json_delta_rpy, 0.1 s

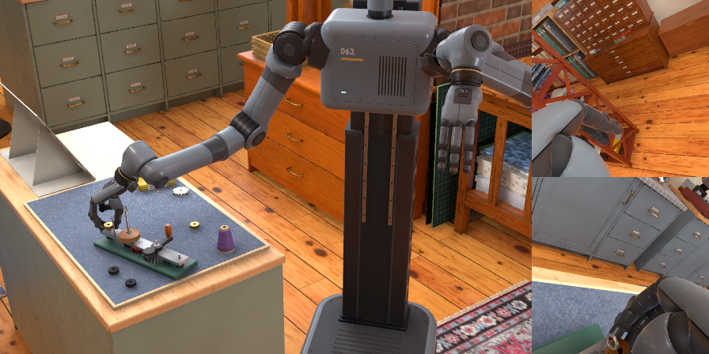R 415 -667 71, 0 1 -100, 21 -98 -1, 19, tips 17 30 123, 25 65 124, 6 65 124, -13 40 61. L 565 219 441, 0 1 -100, -100 1 0, 96, tips 17 13 122, 29 -106 123, 6 -107 125, -18 -107 121. Base. Camera 1977 252 1094, -85 -26 -45, -27 96 -3

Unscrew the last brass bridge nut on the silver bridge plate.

{"right": {"position": {"x": 0.0, "y": 0.6, "z": -0.1}, "rotation": {"roll": 0.0, "pitch": -0.1, "yaw": 11.8}, "grip": 0.04, "ring": {"ring_x": 0.0, "ring_y": 0.0, "ring_z": -1.2}}}
